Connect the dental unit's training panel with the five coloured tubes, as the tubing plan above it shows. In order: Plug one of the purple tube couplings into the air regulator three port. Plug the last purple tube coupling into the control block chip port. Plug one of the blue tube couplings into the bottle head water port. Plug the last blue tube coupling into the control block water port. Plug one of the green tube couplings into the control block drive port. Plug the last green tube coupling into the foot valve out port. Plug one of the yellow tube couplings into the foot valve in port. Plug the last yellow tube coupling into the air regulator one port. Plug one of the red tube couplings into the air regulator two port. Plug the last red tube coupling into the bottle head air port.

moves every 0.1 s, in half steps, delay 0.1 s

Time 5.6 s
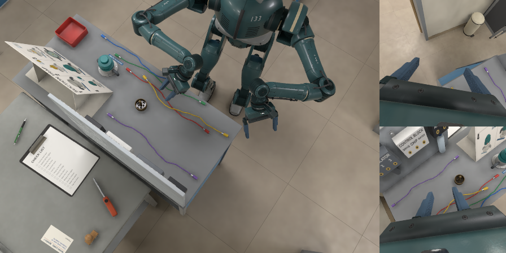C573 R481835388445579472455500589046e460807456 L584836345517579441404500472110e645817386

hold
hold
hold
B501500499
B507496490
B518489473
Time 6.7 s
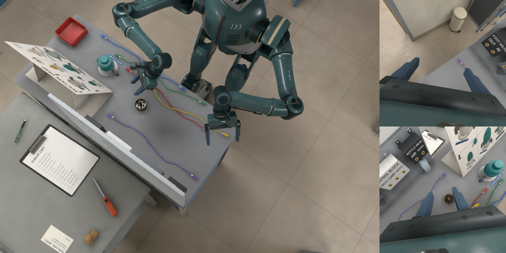C573 R442836398441579484474500596046e435807468 L533836334506579439400500491110e601817363

B515491477
hold
hold
hold
hold
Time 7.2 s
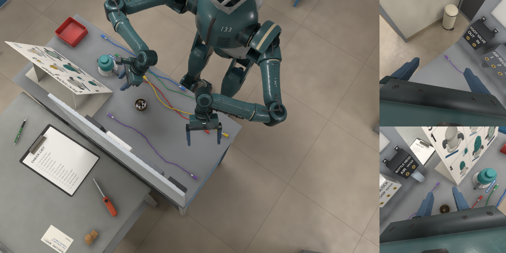C573 R435836401440579486478500597046e431807471 L524836334503579438400500495110e593817359

hold
hold
L502500501
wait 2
R494520492500506500500e505498491 L494520492500492500492e494498500
R487542481500512500500e509494484 L487542481500484500479e486494498
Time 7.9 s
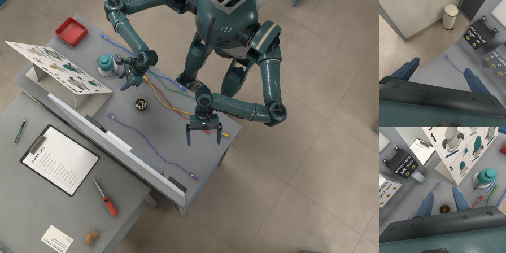C573 R435836401440579486478500598046e431807471 L524836334504579438400500494110e592817359

R480562470500518500500e513488479 L480560472500478500500e476488503
R475570467500520500500e521488467 L477572467500474500479e465486499
R473574466500522500500e523506461 L476576465500472500500e455502502
R474578464500522500500 L476576465500472500483
R476580463500522500500 L475578467497472501500
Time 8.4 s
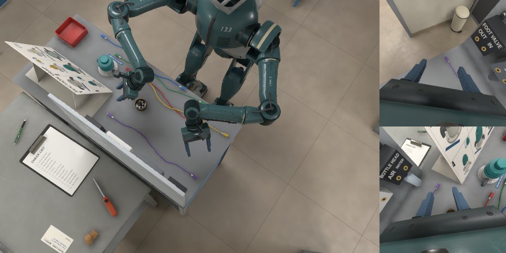C573 R429854392439579498497500600046e437808462 L518854326518579441404501471072e581817360

R476576465499522502500 L475578467497472501483
R478574465497522501500 L477576467500472500500
R479570468498520499500 L478570470500474500492
R483556474500516500500 L483554475499480502500
R488536484499510502500 L488536486499488502500
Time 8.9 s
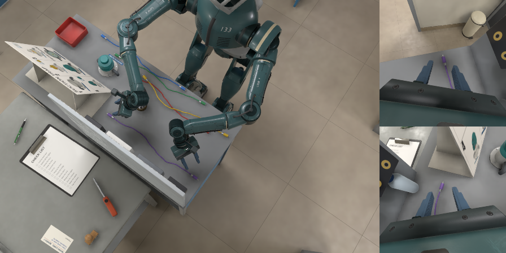C573 R422874383440579511517499599046e447820449 L512874317533579448415501448046e566826364

R496516492 L494518494
R499506497498502499500
L500500500500500500500
R500500500500500500500
hold
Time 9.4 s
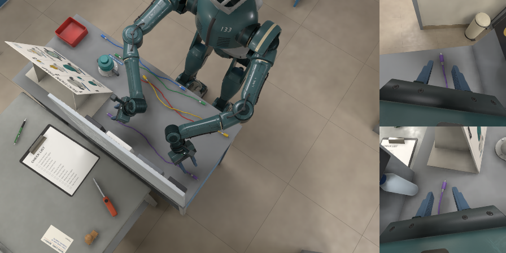C573 R421877382440579513521500598046e448821448 L511877315534579449417500444046e563827365

R497502501500500500493 L501502498500500500492
R487514502 L508514488
R473530504500500500486 L516530478500500500487
R468542507 L519542473
R468544507500500500485 L519544475
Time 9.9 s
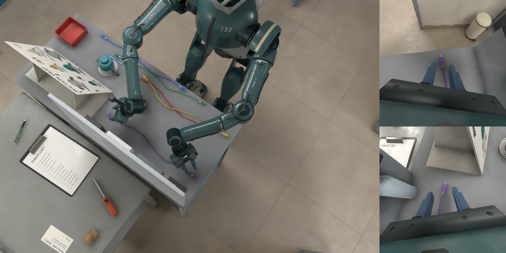C573 R417883383440579513521500598046e448824449 L513883311534579449417500444030e564830365

R477538505 L513538481
R486532504 L508534488
R493526502500498500500 L504526493
R496522501 L503520497
R496516499 L503514499
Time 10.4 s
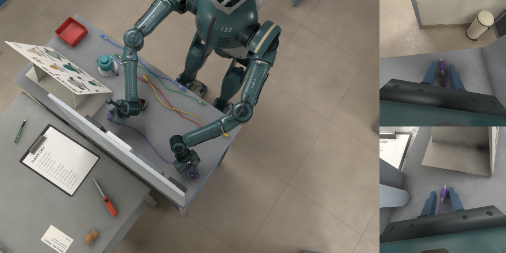C573 R413892384440579513521500598031e449829449 L516892308534579449417500444030e564834366

R498510499 L501512498
R499506502 L501506498
hold
hold
hold
R500506500501500498469 L500502500500500500470
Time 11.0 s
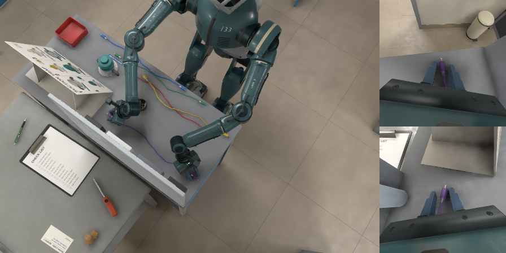C573 R412892383439579512520501598031e449830449 L516893308534579449417500444030e564834366

hold
R499506502
hold
L501502498
hold
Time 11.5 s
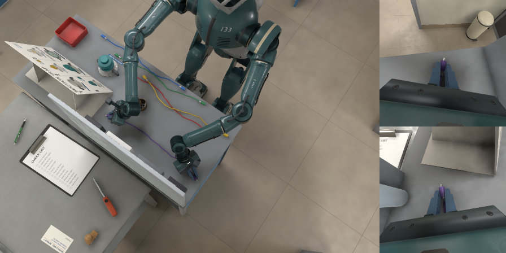C573 R412892383440579512520501598012e449830449 L516893308534579449417500444012e564834366

hold
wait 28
R504482499502498501500 L494478504500504500500
R510456495502494501500 L487450508500508500500
R514424488500490500500 L481420513500510500500
R522410484500488500500 L478406516501514498500
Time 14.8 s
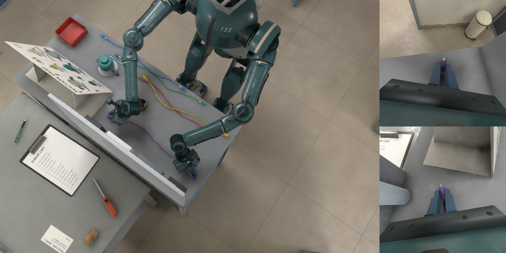C573 R414886382439579511517500599012e447825450 L514886309532579447415500448012e566830365

R525406483500484500500 L477402520501520498500
R530410480501480498500 L475406525500524500500
R536418480501474498500 L476414530500530500500
R542430480500468500500 L477426532502534501500
R544444481500466500500 L479440533502534501500
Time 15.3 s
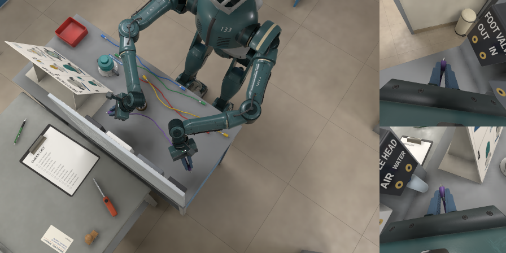C573 R422862377439579498497500600012e444812452 L508861316519579441405500468012e571818362

R544454483500466500500 L481448534500534500500
R541460484500466500500 L483454534501536498500
R541466484500466500500 L483458534501536498500
R541472484503468499500 L483462532500536500500
R541474484503468499500 L485466533502536501500
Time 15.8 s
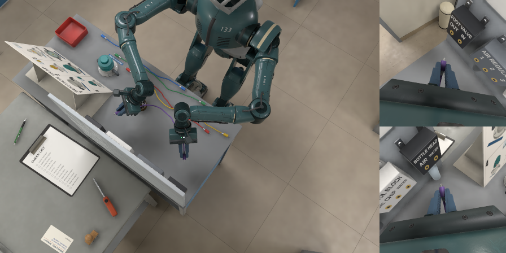C573 R434851373442579479465500594012e442806455 L503847325499578438400500501012e578813361

R542476482500466500500 L485468533502536501500
R539480483498466499500 L483468532500536500500
R537482483501466498500 L481472532500534500500
R537484478501466498500 L482476528502534501500
R536488474500466500500e499494504 L479478525502536501500
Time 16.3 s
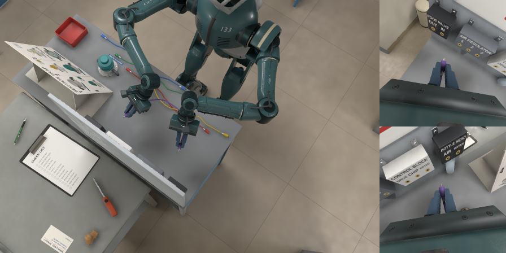C573 R444844368452579462438500578012e441804457 L498839334479579442406500534012e584810360

R529498469500466500500e503494497 L475486519500536500500
R514520458500470500500e506514489 L466506502500532500500
R496540448500478500500e510530482 L459528484500526500500
R481550448500488500500e516530476 L458544467500516500500
R474548458 L466550462
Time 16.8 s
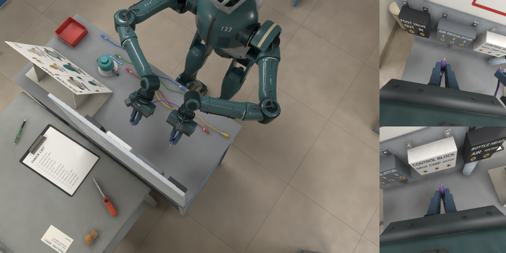C573 R448849357463579451420500560012e444807453 L490840335464579450420500560012e582813360

R478538470 L476540469
R485524482 L486528479
R494512492 L493512489500500500500
hold
R500500500
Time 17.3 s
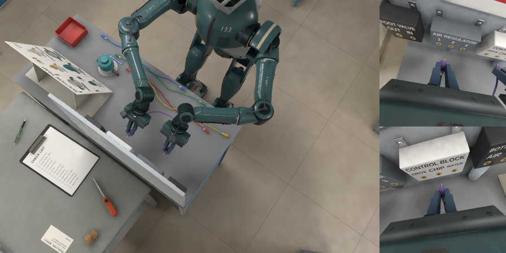C573 R444856351463579451420500559012e446811450 L485848329463579451420500561012e579816360

hold
hold
hold
R494498492
R488496484
R489498482
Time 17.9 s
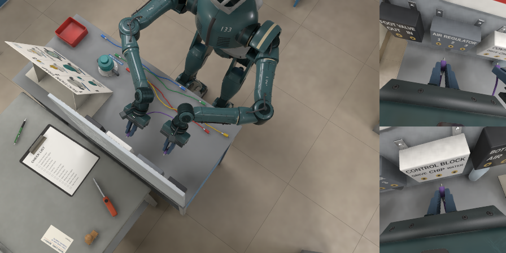C573 R443856349463579451420500559012e447811449 L485847329463579451420500560012e579816360

R490498484
R490498486
R491500489
R491500489
R493500489
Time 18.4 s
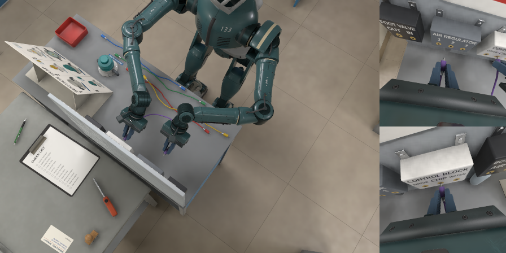C573 R440856346463579451420500559012e450812447 L485847329463579451420500560012e579816360

R493500489
R490500486
R488500484
R487500483
R487500483
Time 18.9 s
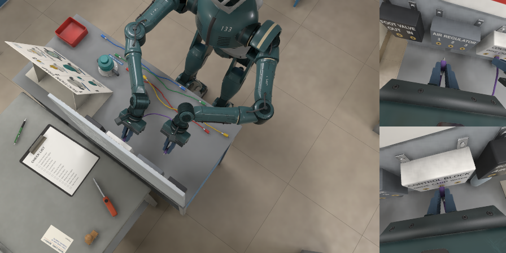C573 R439856344464580452420499560012e453812444 L485847329463579451420500560012e579816360

hold
R489500490
R494500494
R495500496
R497500497
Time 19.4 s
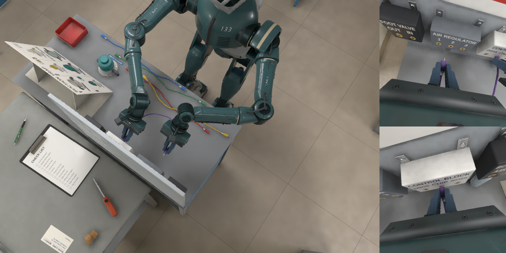C573 R439856344464580451420500560012e452812445 L485847329463579451420500560012e579816360

R497500497
hold
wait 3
R495500496497500501500
R494502494497500503500
R494502492494500504500
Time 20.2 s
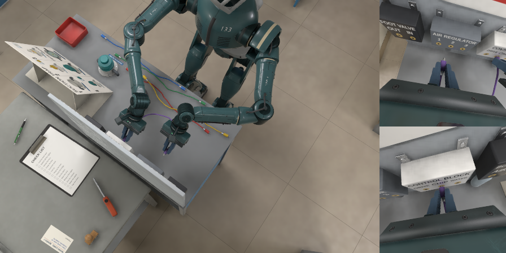C573 R439856344463579451420500559012e451812445 L485847329463579451420500560012e579816360

R492502491494500504500
R491502489492500504500
R489502488492500504500
hold
hold
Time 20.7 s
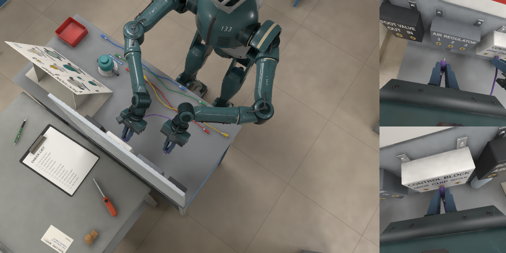C573 R439856344461576448420500560012e450813446 L485847329463579451420500560012e579816360

hold
R494500492497500503500
hold
R494500494
R494500494495498503500
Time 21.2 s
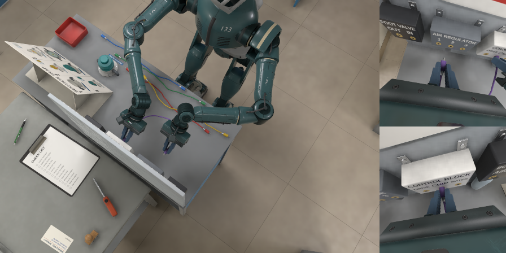C573 R439856343460575448420499560012e451813446 L485847329463579451420500560012e579816360

R494500494492498504500
R494502494492500506500
R494502492492500506500
hold
hold
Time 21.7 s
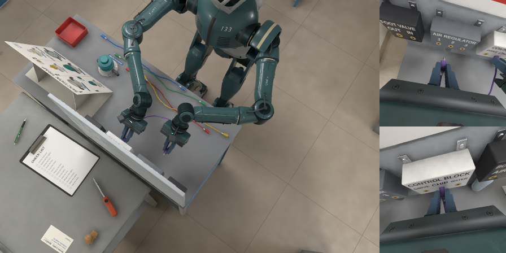C573 R438856343458572444420500560012e449813447 L485847329463579451420500560012e579816360

hold
R495502496
R496500499500500500500
R498500499
R499500502
hold
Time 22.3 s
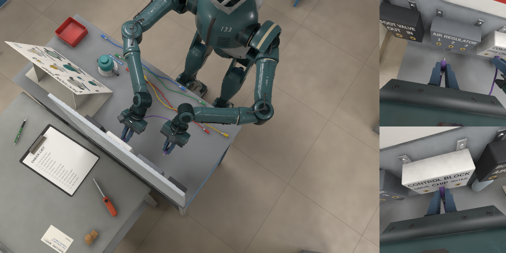C573 R438856343458572444420500560012e449813448 L485848329463579451420500560012e579816360

hold
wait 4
R501500503500502500516
hold
hold
hold
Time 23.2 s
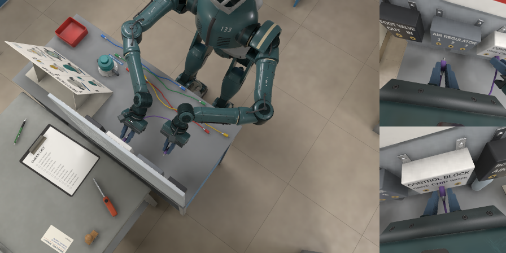C573 R439856344458572444420500560028e448813448 L485847329463579451420500560012e579816360

hold
hold
R504488506
R512466516
R514446536500502500500 L490506505
R510438560500504500500 L468516515
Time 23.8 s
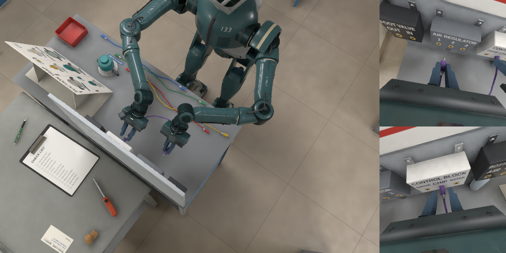C573 R441850348457572445420500560028e446809451 L484848329463579451420500560012e579816360

R497444579501510498506 L451524522
R484460594501514498500 L444524522
R479474592500516500506 L448526510
R479482577500514500500 L453528497
R485490552503510499500 L465524491
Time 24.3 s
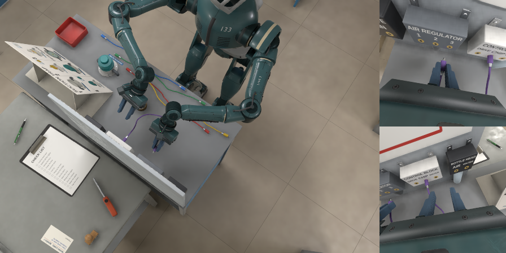C573 R438839370452571449427500569036e435803466 L471855332463579451420500560012e565819364

hold
R499500504
L500498500
hold
hold
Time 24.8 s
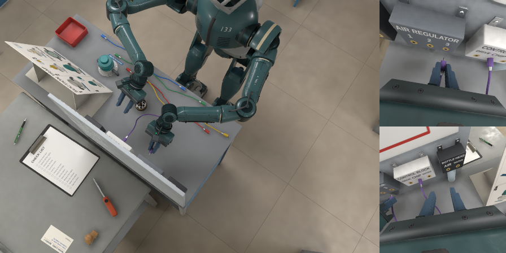C573 R437839373451572451429500570036e434802468 L468856332463579451420500560012e563819365

hold
hold
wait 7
L501500498
L496500492
L492500487
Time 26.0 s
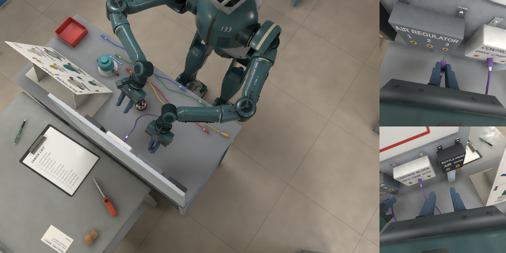C573 R437839373451572451429500570036e434802468 L468856331463579451420500560012e563819365

L490500484
L492500487
L491500489
L491500489
L491500489
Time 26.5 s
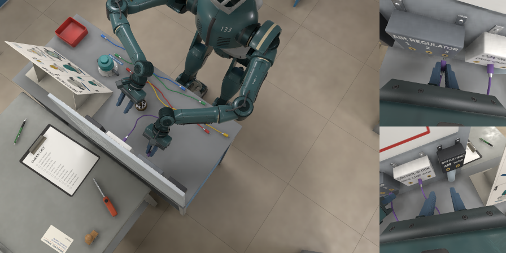C573 R437839373451572451429500570036e434802468 L466856327463579451420500560012e560819366

L491500489
L493500489
L492500487
L489500482
R498502499 L488500479
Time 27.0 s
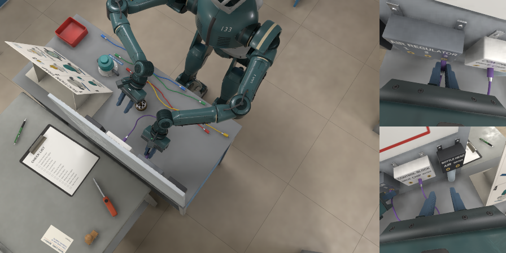C573 R437838373451572451429500570036e434802468 L465856326464580452420500560012e557819367

L489500482
hold
L496498492
L501498498
L502498501
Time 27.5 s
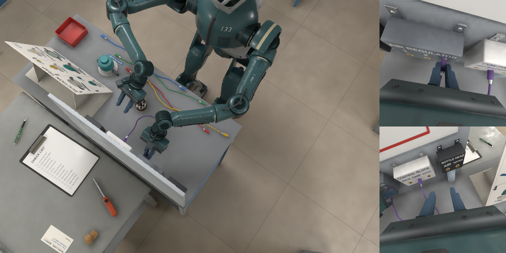C573 R437839373451572451429500570036e434802468 L464857325464580452420500560012e557819367

L503498503
hold
hold
hold
L502498501
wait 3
L500500500
hold
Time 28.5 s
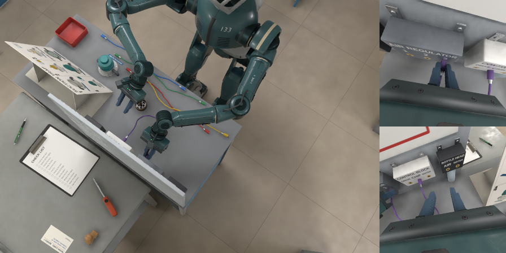C573 R437839373451572451429500570036e434802468 L464857325463579451420500561012e558819367

hold
hold
L500500500500500500516
hold
hold
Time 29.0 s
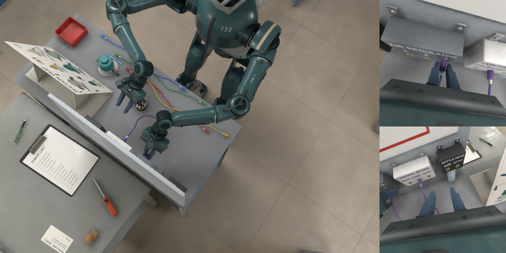C573 R437839373451572451429500570036e434802468 L464857325463579451420500560025e558819367

hold
hold
R492500512500504500500 L506486508
R478500529501510498503 L515464520
R462500546501516498500 L527448532500492500500
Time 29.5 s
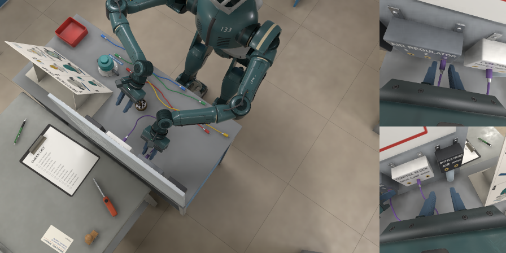C573 R435839376450572453431500573039e432802470 L465853327463579451420500561028e559818366

R450500562503522497500 L538446544500482500506
R444502570503524497500 L539454548500474500500
R443500572503524497503 L540468547500468500505
R443502572503524497500 L538482544500464500500
R444502570503524497500e486496550 L537488541500464500503
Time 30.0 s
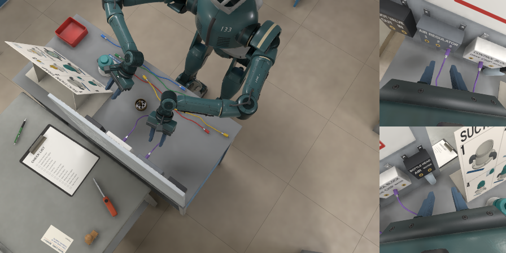C573 R421839394443575465448500585042e427803483 L476843339475579443408500540037e563812365

R444502570504524495500 L533490540500464500500
R444500570502526494503 L534492538501464498504
R444502570501526496500 L533494540501464498500e485484508
R444502570503524497500 L533494540500466500500e489474507
R450502562503520497500 L531494535500468500500e491470508
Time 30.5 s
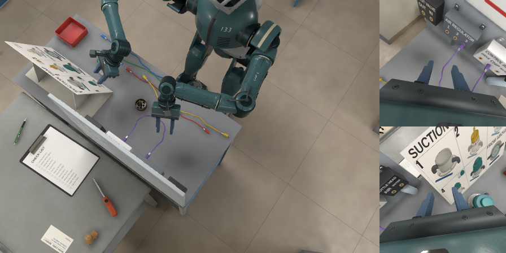C573 R405839413440578480469500595045e424803497 L485840349495578438400500508044e560808366

R461502550501518496500 L526496530500474500500e493468508
R475500532501512498500 L515498518501484498500e496474507
R489498513 L506498506503492499500e497490503
L502500501
L500500500500500500500
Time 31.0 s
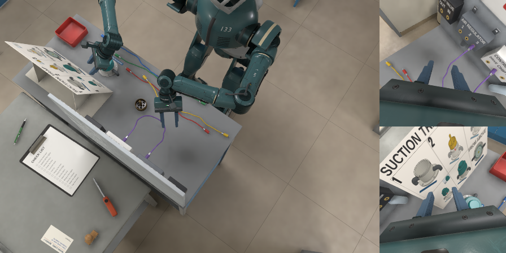C573 R400839421440579486477500597045e423804502 L489840354504579439400500494044e559803368

hold
L500500500 B497498500
R500500500 B490494500
B479488500
B469481500
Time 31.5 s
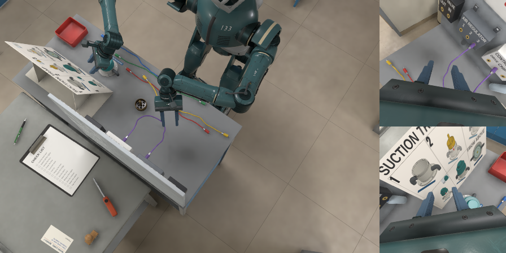C573 R400840425440579486477500597045e424804507 L489840358504579439400500495044e560803373

B460475501
B453471501
B448469500
B445467500
B444466501
